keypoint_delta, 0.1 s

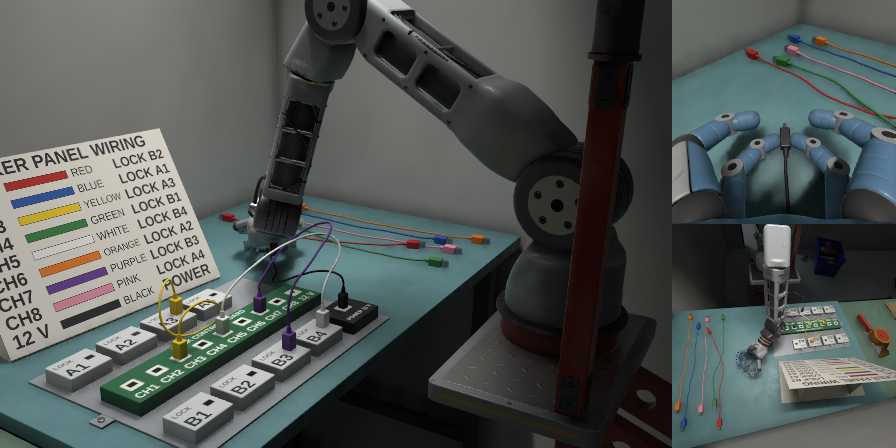R -134 518 1472, -15 49 86, 99 0 17, 47, tips 18 -31 130, 18 32 130, -18 14 145, -18 -11 144. Base. Camera 533, 0 31 95, 100 -1 0

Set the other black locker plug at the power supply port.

R501489497504497503495498501t500501500i500500500m499494498r500507498 B500500500
